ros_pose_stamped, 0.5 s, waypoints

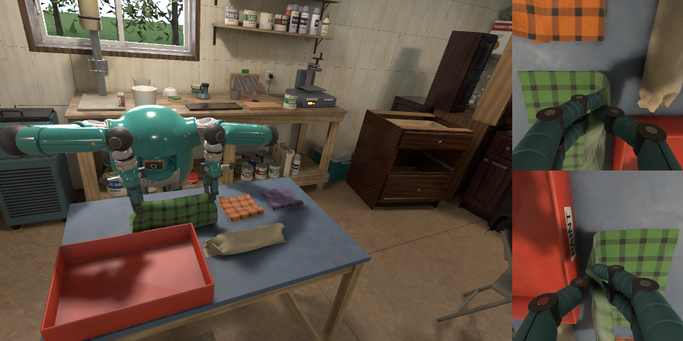R 512 -101 123, 10 14 -99, -99 -3 -11, 0, tips 0 -6 146, 12 2 146, -12 4 148. L 504 142 119, 10 -4 -99, 99 2 10, 0, tips 0 4 145, 12 -2 147, -12 -2 147. Base. Camera 1330 -113 689, -79 40 -46, 40 91 11
right_pose: {position: {x: 0.5119, y: -0.1009, z: 0.1233}, orientation: {x: -0.718, y: 0.691, z: 0.012, w: 0.085}}
right_gripper: {position: 0.0000}
right_thumb: {thumb_x: 0.0000, thumb_y: -0.0060, thumb_z: 0.1456}
right_index: {index_x: 0.0115, index_y: 0.0018, index_z: 0.1465}
right_middle: {middle_x: -0.0115, middle_y: 0.0037, middle_z: 0.1479}
left_pose: {position: {x: 0.5039, y: 0.1423, z: 0.1195}, orientation: {x: 0.700, y: 0.712, z: 0.023, w: 0.048}}
left_gripper: {position: 0.0000}
left_thumb: {thumb_x: 0.0000, thumb_y: 0.0044, thumb_z: 0.1446}
left_index: {index_x: 0.0115, index_y: -0.0021, index_z: 0.1468}
left_middle: {middle_x: -0.0115, middle_y: -0.0022, middle_z: 0.1469}
base: {forward: 0.0000, left: 0.0000, turn_left: 0.000}

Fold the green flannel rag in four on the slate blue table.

right_pose: {position: {x: 0.4842, y: -0.1035, z: 0.1024}, orientation: {x: -0.718, y: 0.688, z: -0.013, w: 0.108}}
right_thumb: {thumb_x: 0.0000, thumb_y: 0.0182, thumb_z: 0.1319}
right_index: {index_x: 0.0115, index_y: -0.0175, index_z: 0.1360}
right_middle: {middle_x: -0.0115, middle_y: -0.0173, middle_z: 0.1361}
left_pose: {position: {x: 0.4757, y: 0.1398, z: 0.0985}, orientation: {x: 0.698, y: 0.711, z: 0.047, w: 0.070}}
left_thumb: {thumb_x: 0.0000, thumb_y: -0.0169, thumb_z: 0.1320}
left_index: {index_x: 0.0115, index_y: 0.0170, index_z: 0.1360}
left_middle: {middle_x: -0.0115, middle_y: 0.0171, middle_z: 0.1359}
base: {forward: 0.0000, left: 0.0002, turn_left: 0.000}
